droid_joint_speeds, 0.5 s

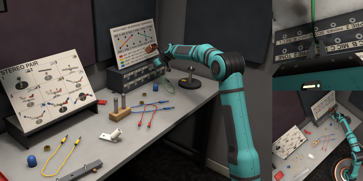R joints 78 23 82 35 39 -50, 341 -913 115, 48 -53 -70, 74 68 0, 12. Base. Camera 628 763 790, -9 -89 -45, -99 11 0

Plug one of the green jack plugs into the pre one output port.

[0.00, 0.00, 0.00, 0.00, 0.01, 0.00, 1.00, 0.000, 0.000, 0.000]
